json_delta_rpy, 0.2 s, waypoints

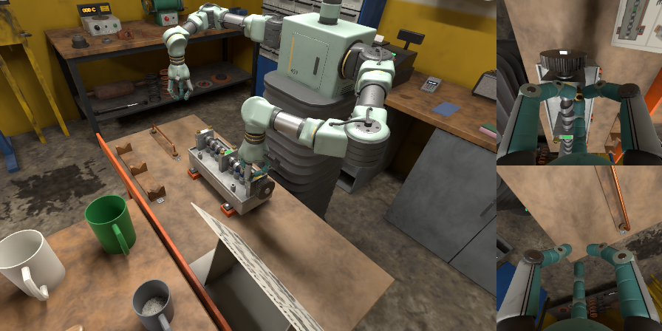R 377 -452 200, 0 0 -100, 50 -86 0, 27, tips 0 -22 147, 18 11 147, -19 10 147. L 445 134 179, 0 0 -100, 84 54 0, 9, tips 0 13 131, 11 -6 131, -10 -6 131. Base. Camera 885 609 780, -50 -57 -65, -77 63 5

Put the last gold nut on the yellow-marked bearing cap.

{"right": {"position": {"x": 0.0, "y": 0.1, "z": 0.0}, "grip": 0.20, "thumb": {"thumb_x": 0.0, "thumb_y": -0.2, "thumb_z": 0.1}, "index": {"index_x": 0.2, "index_y": 0.3, "index_z": 0.1}, "middle": {"middle_x": -0.3, "middle_y": 0.1, "middle_z": 0.1}}, "left": {"position": {"x": -0.8, "y": -0.1, "z": -7.8}, "grip": 0.00, "thumb": {"thumb_x": 0.0, "thumb_y": -6.8, "thumb_z": -4.2}, "index": {"index_x": -10.7, "index_y": 5.8, "index_z": -7.3}, "middle": {"middle_x": 10.7, "middle_y": 5.3, "middle_z": -7.3}}, "base": {"forward": 0.1, "left": 0.0, "turn_left": 0.0}}
